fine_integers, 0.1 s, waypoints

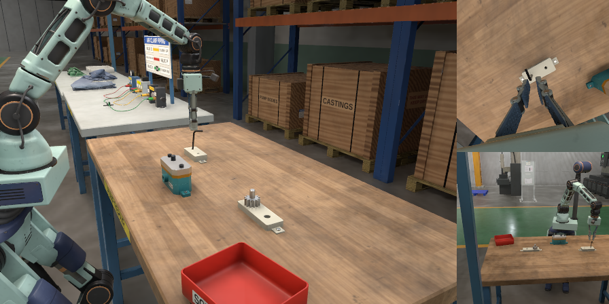R 515 255 119, 0 -1 -100, 1 -100 1, 18. Base. Camera 373 -1008 431, 20 93 -31, 98 -21 0
51535,25451,11929,31330,151,58,1806,0,0,0

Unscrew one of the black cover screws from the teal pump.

50442,22902,12829,30698,-6231,29,1801,-37,-41,-3
